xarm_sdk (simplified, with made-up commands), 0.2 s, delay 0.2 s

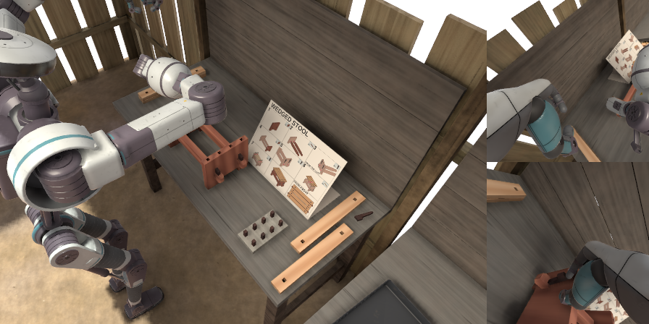R 614 176 173, 3 -45 -89, 100 -1 4, 16, tips 22 33 153, 22 84 155, 9 54 93. L 604 399 512, 0 0 -100, -91 42 0, 19, tips 24 -31 133, 26 -86 135, 8 -54 93. Base. Camera 49 -942 1323, 38 48 -79, 78 -62 0
right.set_servo_cartesian([614.4, 175.7, 172.5, 177.5, 26.6, 88.6])
right.set_gripper_position(113)
right.move_thumb(21.9, 33.1, 153.4)
right.move_index(22.5, 84.4, 155.3)
right.move_middle(8.9, 54.1, 92.6)
left.set_servo_cartesian([604.4, 399.3, 511.6, -180.0, 0.0, -115.1])
left.set_gripper_position(134)
left.move_thumb(24.3, -30.8, 133.3)
left.move_index(25.6, -85.8, 135.1)
left.move_middle(8.4, -54.2, 92.5)
base.move(0.0, 0.0, 0.0)

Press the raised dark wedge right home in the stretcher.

right.set_servo_cartesian([612.3, 170.3, 159.7, 179.8, 26.9, 89.5])
right.set_gripper_position(94)
right.move_thumb(18.9, 31.8, 153.2)
right.move_index(23.5, 76.4, 153.3)
right.move_middle(8.8, 54.2, 92.3)
left.set_servo_cartesian([606.4, 398.9, 511.8, -180.0, 0.0, -115.1])
left.set_gripper_position(136)
left.move_thumb(24.4, -30.3, 133.0)
left.move_middle(8.4, -54.0, 92.4)
